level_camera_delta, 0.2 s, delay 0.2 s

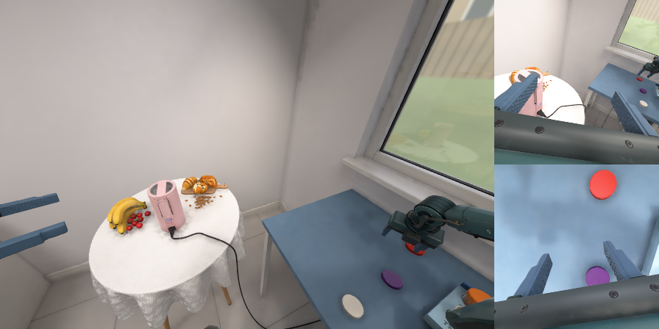R 528 515 352, 22 94 25, 73 1 -69, 77. L -388 253 232, 64 19 75, 76 1 -65, 110. Base. Camera 1388, 0 51 86, 100 0 0

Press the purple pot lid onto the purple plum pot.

R482515468497508503500 L500500500 B500500500
